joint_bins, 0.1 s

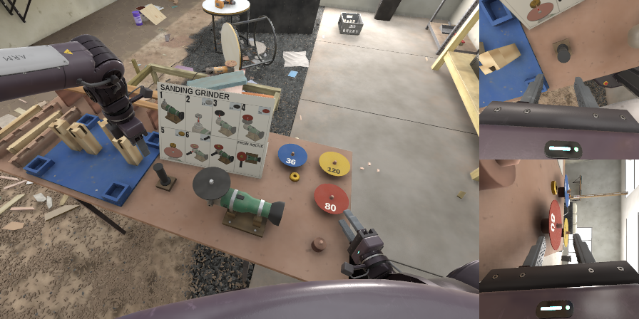R joints -39 61 -40 95 62 13 -32, 329 -391 58, 98 4 -20, 20 1 98, 46. L joints 110 25 -129 73 -65 26 86, 591 216 228, 0 0 -100, -78 -62 0, 52. Torso joints 819. Base. Camera 128 -14 722, 59 -10 -80, -16 -99 0

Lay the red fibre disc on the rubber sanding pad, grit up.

130 127 128 127 126 128 128 107 128 128 128 128 128 128 128 121 128 128 128 128
